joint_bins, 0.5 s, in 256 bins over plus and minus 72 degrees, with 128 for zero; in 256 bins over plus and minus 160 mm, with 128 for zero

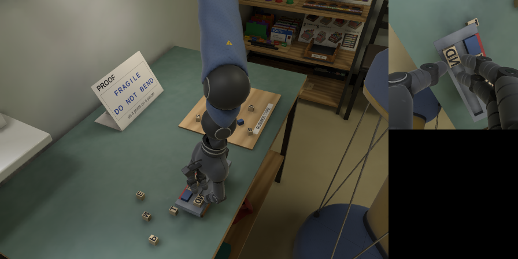R joints 104 9 -116 104 -68 0 -113, 712 64 94, 13 -7 -99, 44 -89 12, 17, tips 0 -21 176, 15 21 178, -15 17 176. Torso joints 666. Camera 783 595 797, -7 -75 -66, -99 14 -4

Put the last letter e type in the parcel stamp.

130 127 128 120 125 138 160 32 128 128 128 128 128 128 128 129 129 128
